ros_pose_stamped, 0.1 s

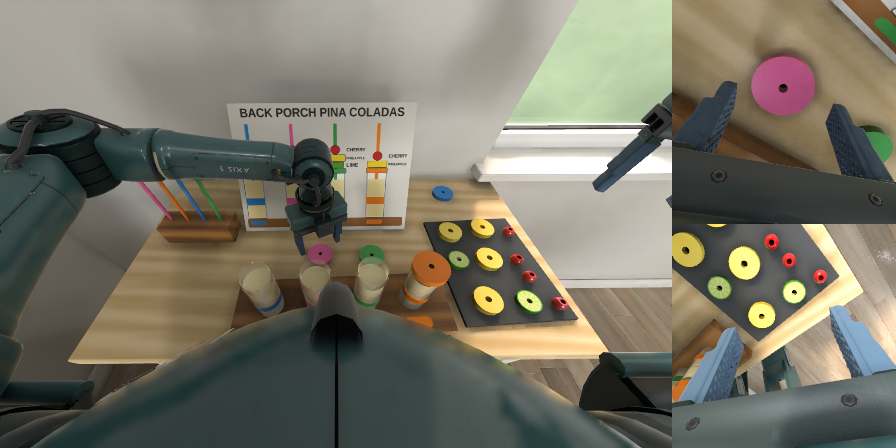R 337 -413 270, 0 0 -100, -43 -90 0, 72. L 401 38 56, 0 1 -100, 43 -90 -1, 74. Base. Head 0 50. Camera 106 0 471, 64 0 -77, 0 -100 0
right_pose: {position: {x: 0.3369, y: -0.4130, z: 0.2700}, orientation: {x: 0.976, y: -0.218, z: 0.000, w: 0.002}}
right_gripper: {position: 0.0716}
left_pose: {position: {x: 0.4007, y: 0.0383, z: 0.0560}, orientation: {x: -0.975, y: -0.220, z: 0.000, w: 0.003}}
left_gripper: {position: 0.0737}
base: {forward: 0.0000, left: 0.0000, turn_left: 0.000}
head: {pan: 0.002, tilt: 0.872}

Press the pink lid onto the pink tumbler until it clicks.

left_pose: {position: {x: 0.3997, y: 0.0383, z: 0.0450}, orientation: {x: -0.976, y: -0.220, z: 0.000, w: 0.003}}
base: {forward: -0.0001, left: 0.0000, turn_left: 0.000}
